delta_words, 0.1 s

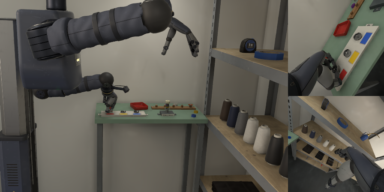R 141 132 1212, 0 100 0, 100 0 6, 96, tips 15 -12 123, 21 106 124, 4 106 125, -13 107 122, -28 104 102. L -161 497 1581, -16 99 5, -24 0 -97, 13, tips 17 -27 106, 17 -66 108, 6 -43 68, -10 -41 60, -22 -40 55. Base. Camera 511, 1 25 97, 100 -4 0

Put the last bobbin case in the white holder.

R right 0 L down 4 tipaway 0 close 2t500499499i500503500m500500500r500500500l500500500 B500500500
